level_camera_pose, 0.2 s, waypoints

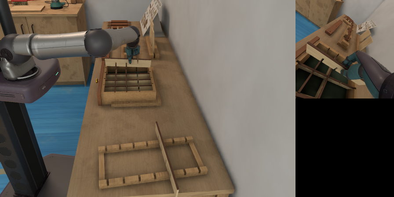R -87 596 1243, -1 100 5, -3 -5 100, 1, tips 15 40 125, 24 56 125, 7 56 126, -9 40 60, -20 38 56. Base. Camera 724, 1 57 82, 100 -2 0
R478649561499600505497495600001t500500500i500500500m500500500r500500500l500500500 B500500500

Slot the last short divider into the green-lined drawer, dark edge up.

R477649570499600506492494599000t502522491i497490497m499489495l501500500
